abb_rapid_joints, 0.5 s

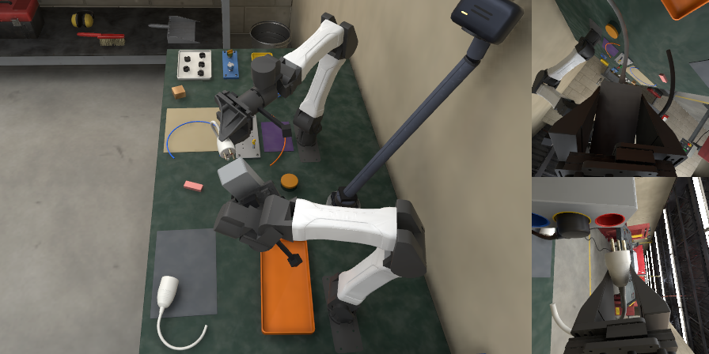R joints 43 -21 122 -6 93 88, 342 16 341, 76 65 -9, 4 9 100, 31. L joints 16 -16 116 60 31 -36, 243 109 193, -7 -88 -48, 88 18 -45, 62. Camera 345 660 1037, -10 -61 -79, -99 9 6
T_ROB_R: MoveAbsJ [43.5,-21.2,122.0,-5.8,93.0,87.9], vmax, fine, tool0;
T_ROB_R: g_MoveTo 30.6;
T_ROB_L: MoveAbsJ [16.0,-16.1,115.5,60.2,30.7,-35.9], vmax, fine, tool0;
T_ROB_L: g_MoveTo 61.9;

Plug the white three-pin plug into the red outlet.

T_ROB_R: MoveAbsJ [44.9,-20.3,122.1,-7.2,94.3,87.9], vmax, fine, tool0;
T_ROB_R: g_MoveTo 20.6;
T_ROB_L: g_MoveTo 51.9;
